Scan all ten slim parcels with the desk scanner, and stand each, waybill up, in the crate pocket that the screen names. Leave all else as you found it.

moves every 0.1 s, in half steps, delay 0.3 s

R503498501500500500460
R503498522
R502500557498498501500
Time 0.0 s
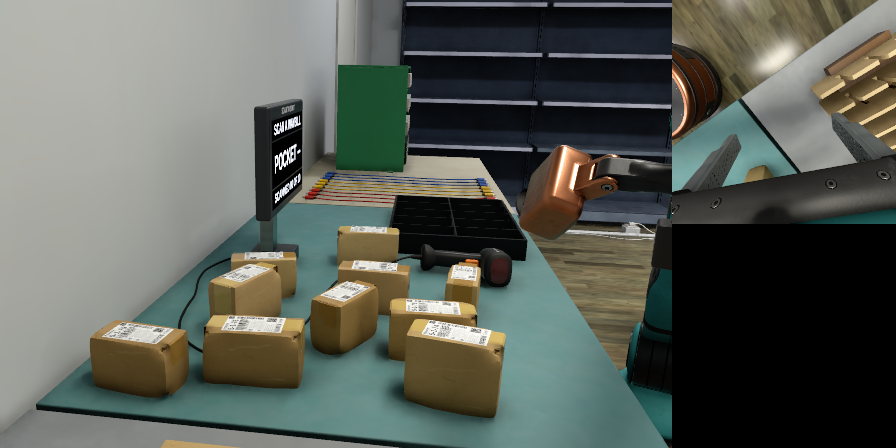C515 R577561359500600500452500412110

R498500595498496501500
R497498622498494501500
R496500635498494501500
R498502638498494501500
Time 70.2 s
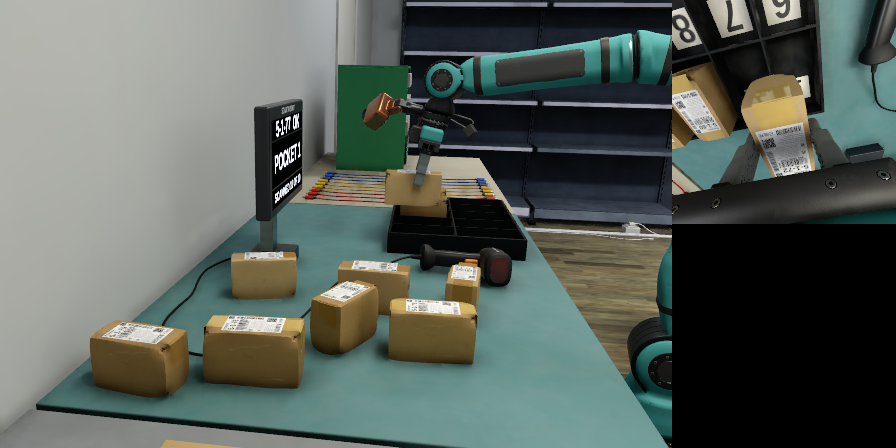C515 R550563583479598502487499401055

hold
hold
hold
hold
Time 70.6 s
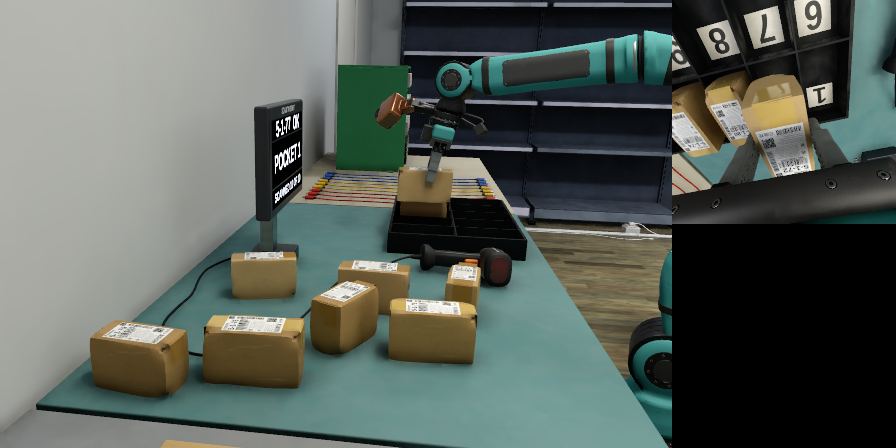C515 R557563592479598503486500401055

hold
R501498497
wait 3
R502524499
R503552501
R503580501
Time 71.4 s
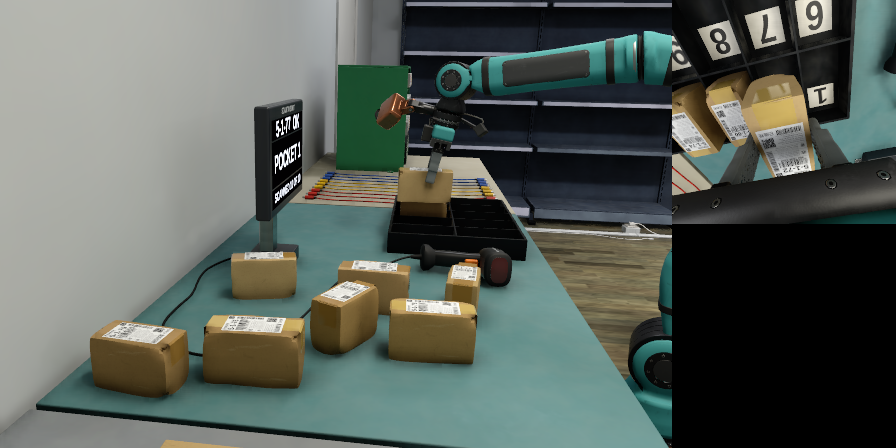C515 R557564592479598503486500401055

R503588501
R503584498
R503572498
R503556498
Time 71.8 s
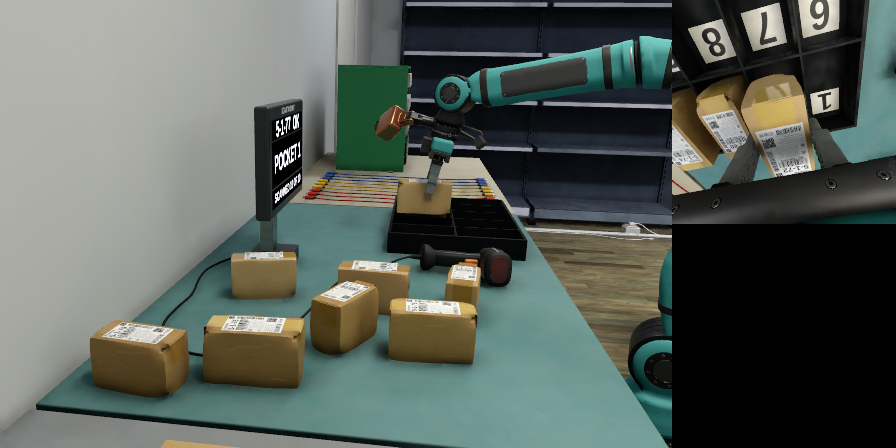C515 R557573592479598503486500401055

R503542498
hold
R502510499500500500510
R502500499500500500509
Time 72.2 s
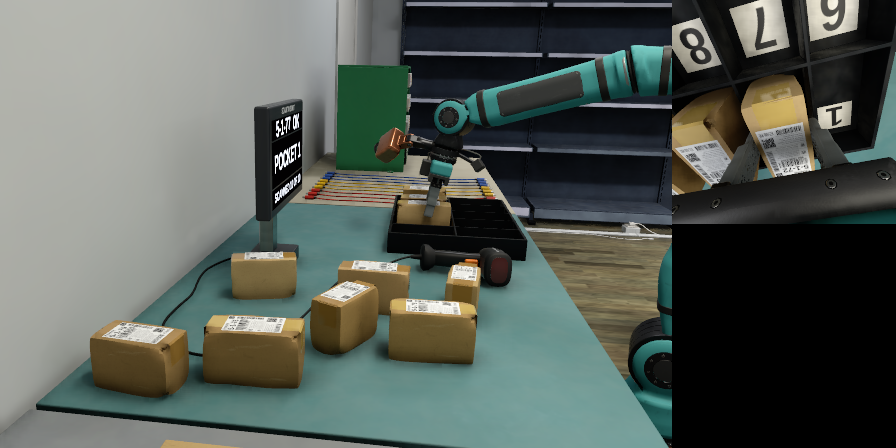C515 R557585592479598503486500401055

hold
hold
hold
hold
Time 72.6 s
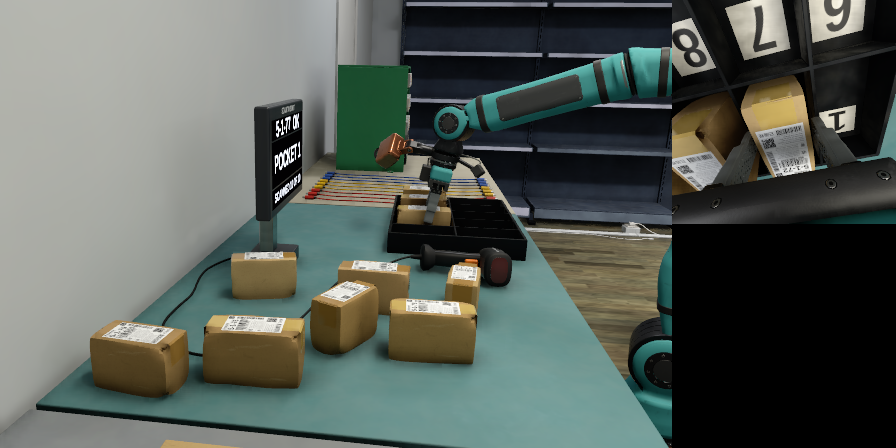C515 R557587592479598503486500401064

R501456497
R498418489500500500507
R487400458
R474416421
R462448388500498500500
R454474370
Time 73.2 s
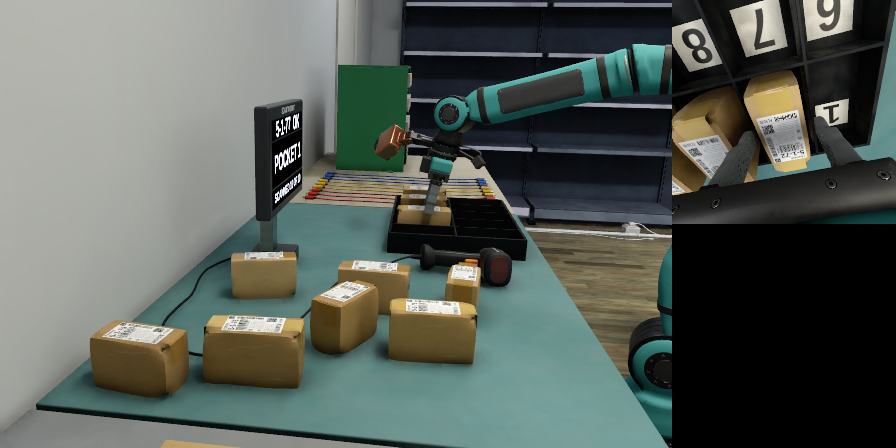C515 R557580591480598503486500401071

R451492362
R450498360500498500500
R450500360
R449498361498498501500
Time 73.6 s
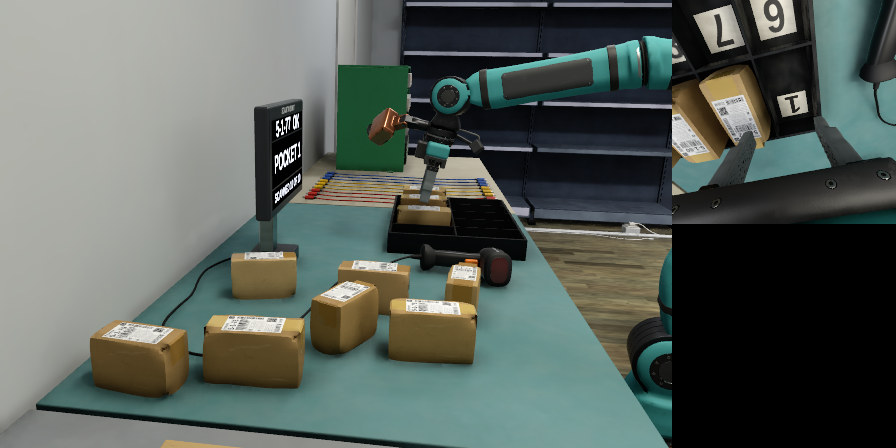C515 R551571573480598503487500401071

R446498361498498501500
R444498362
R443500363498496501500
R441500364
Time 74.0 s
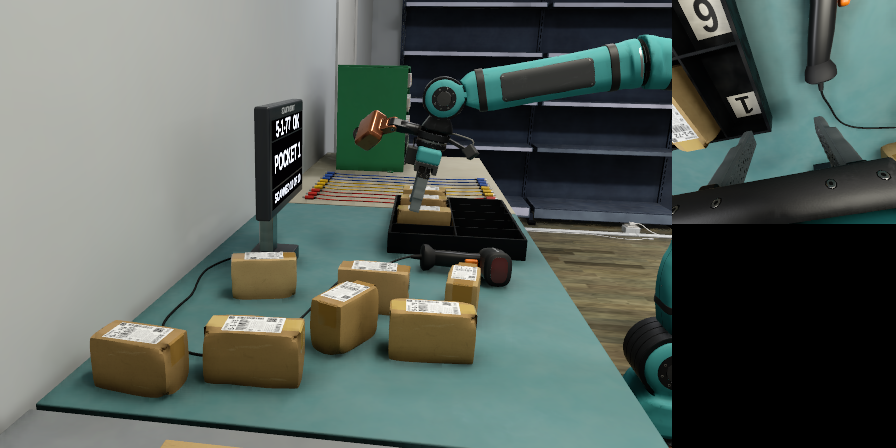C515 R542571551480598503487501401071

R441500364
R439500365
R438500366498498501500
R435500366
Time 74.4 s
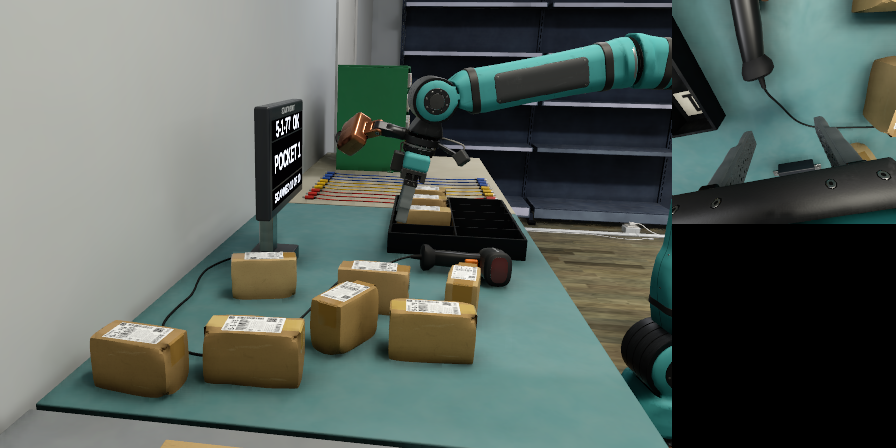C515 R534571531479598503489501401071

R435500366
R434498368497498499500
R433498370
R431498371498496501500
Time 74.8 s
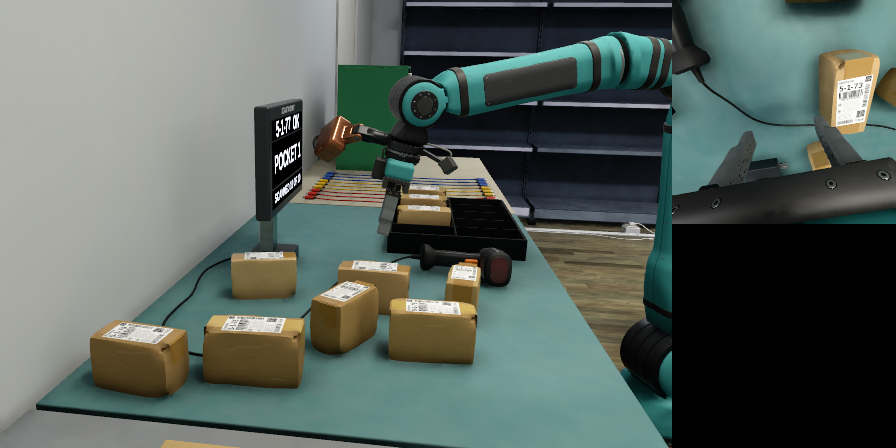C515 R522571506479598503490501401071

R429498372
R430498373
R429498374
R427498376498498501500
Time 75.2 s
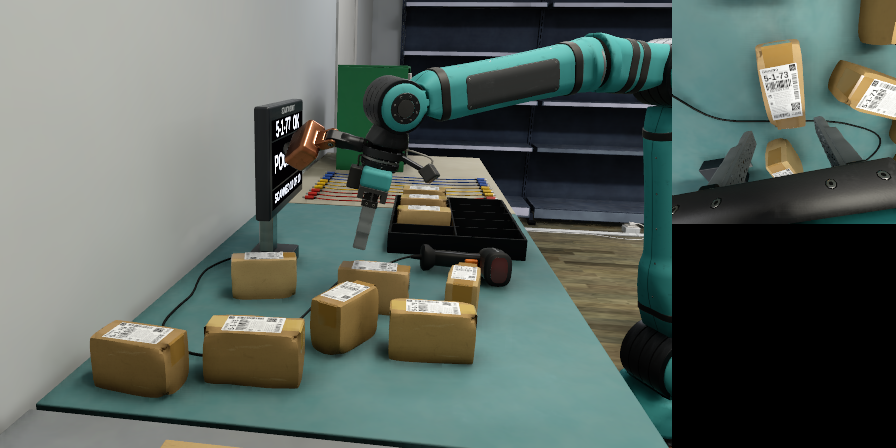C515 R512571487480598502491500400071

R424498375
R423498376
R421498377500498500500
R422498379
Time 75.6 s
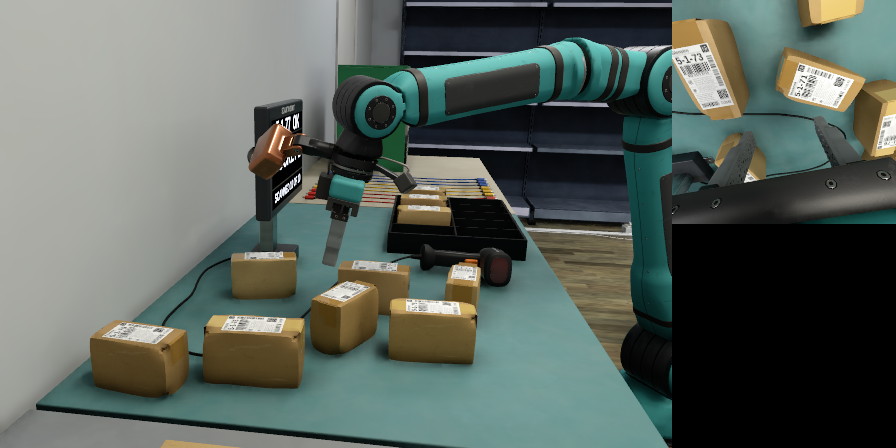C515 R498571463479598502492500400071

R425498384500496500500
R431498392
R442496409498498501500
R454496427
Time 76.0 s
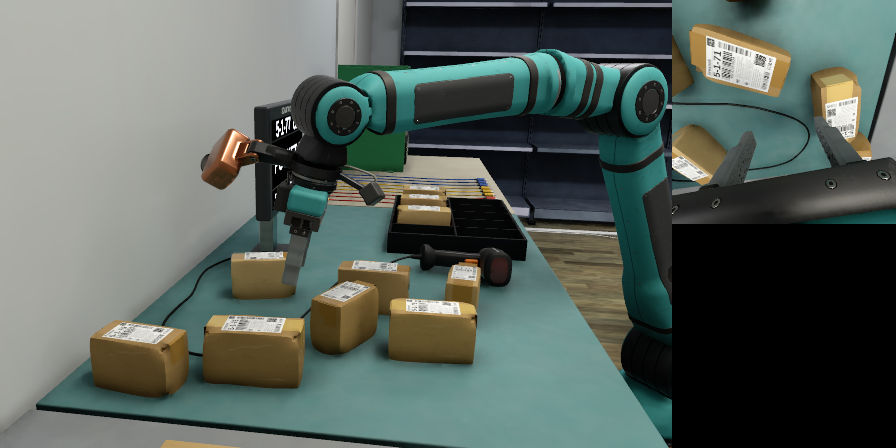C515 R485571442480598502493501400071

R473496456
hold
hold
hold
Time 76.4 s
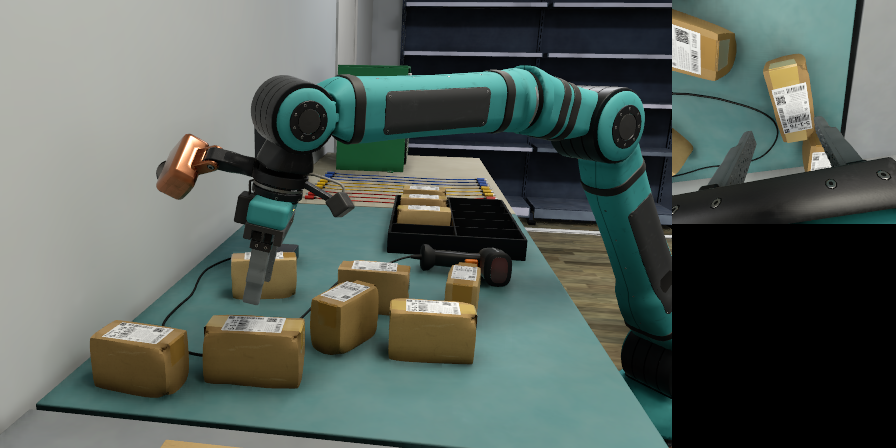C515 R475571427479598502494501400071

hold
hold
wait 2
R502496503
hold
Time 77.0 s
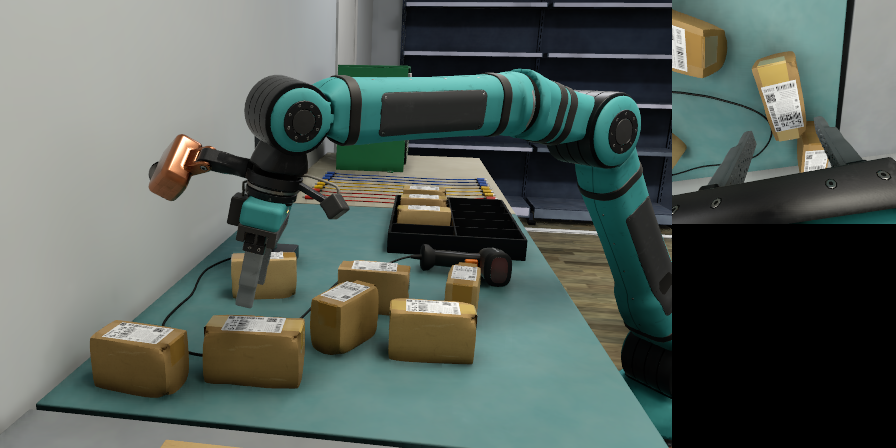C515 R474571426479598501494500400071

hold
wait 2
R502522496500500500496
R502548492
R502570492
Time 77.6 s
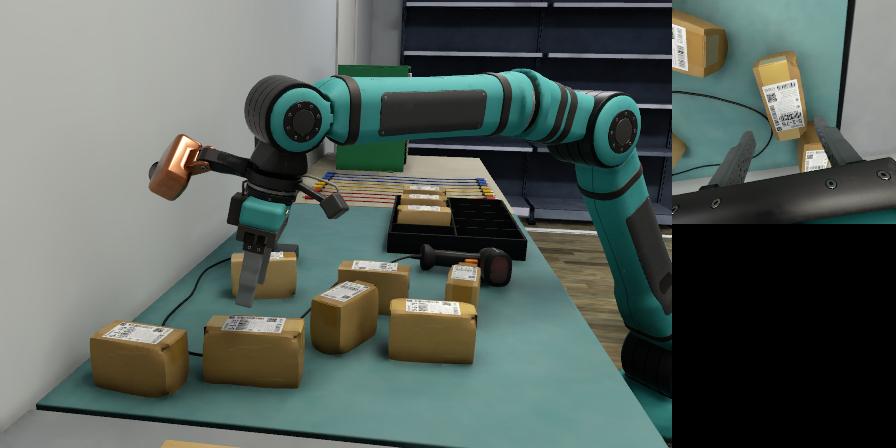C515 R474571426479598501494500400071

R502572496
R502562499
R503548501
R503528501500500500497
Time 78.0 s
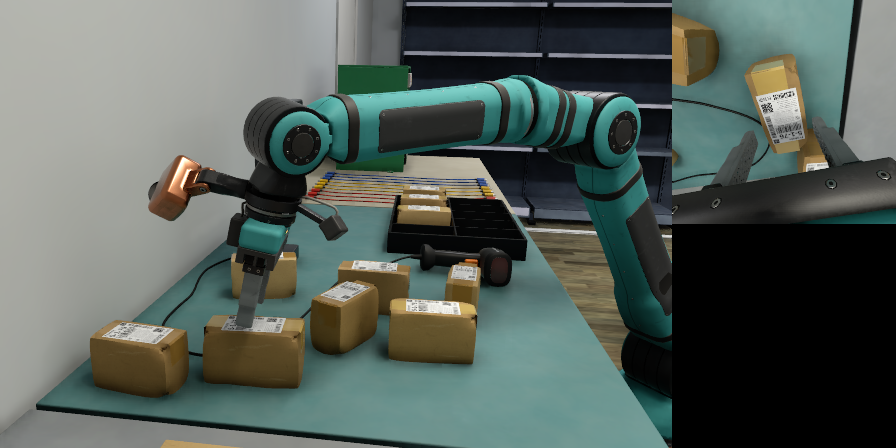C515 R474579425479598502494500400067

hold
hold
R503496501498500501496
hold
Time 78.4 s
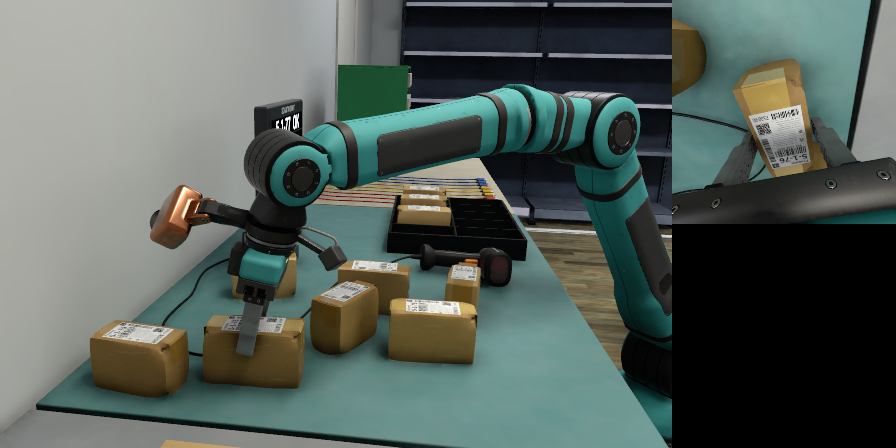C515 R474588425479598502494500400064

R501496502500500500496
hold
R503498501500500500496
R503498501
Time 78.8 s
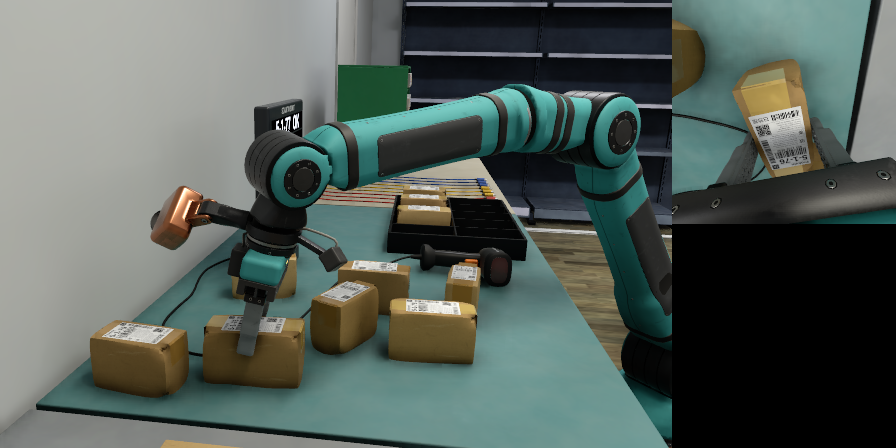C515 R474588425479598501494500400057

R503498501500500500496
hold
hold
R503498501500500500506
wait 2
R503462501
R504424502
R507382507
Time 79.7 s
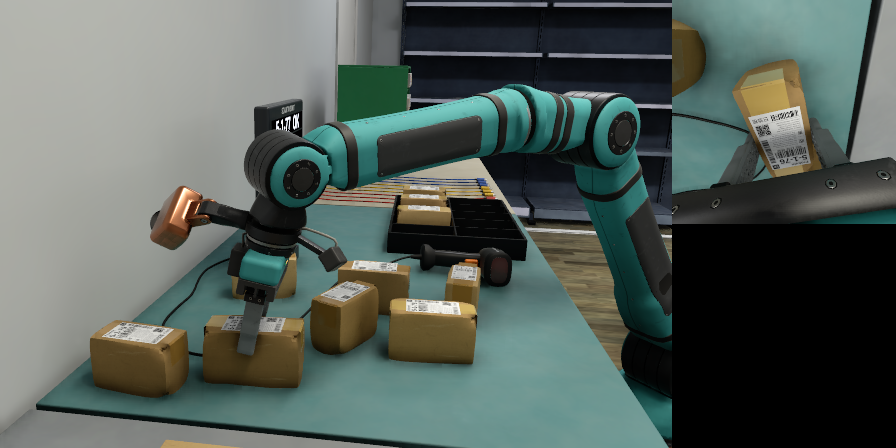C515 R474588425479598502494500400056

R515364519
R532376544
R551398574500502500500
R570432598
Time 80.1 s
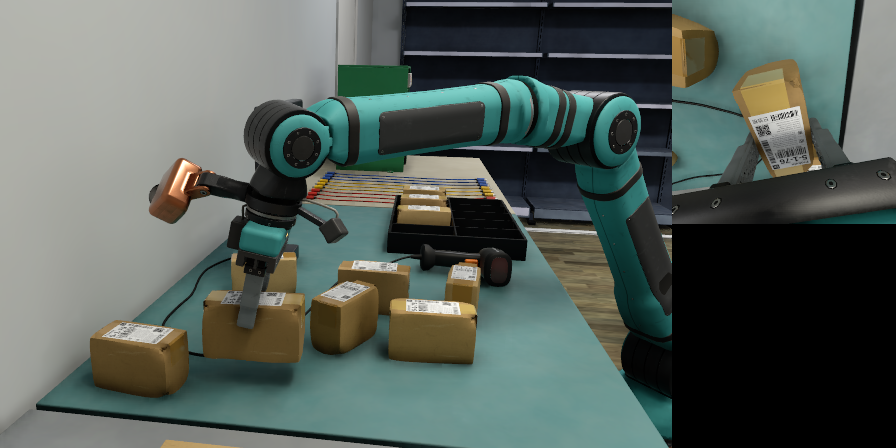C515 R474576425480598502494500400056

R581460612
R584482619500502500500
R586492623
R586494623
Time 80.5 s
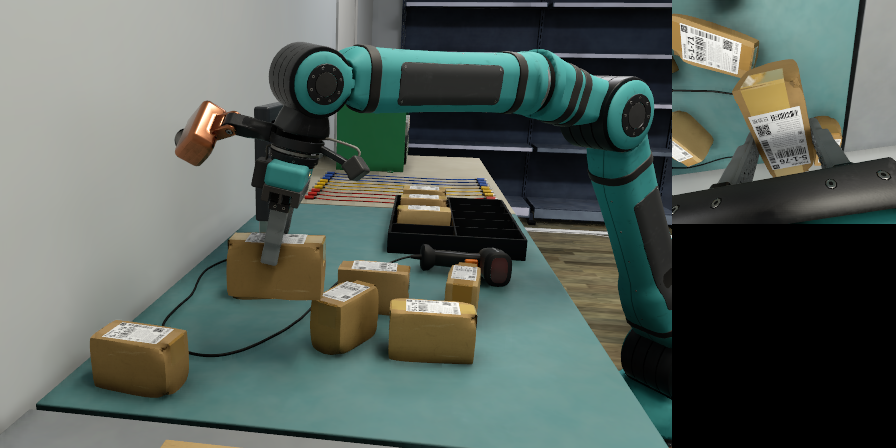C515 R482560437479598501493500400056

R586496623
R586496623
R585496624500502500500
R585496624
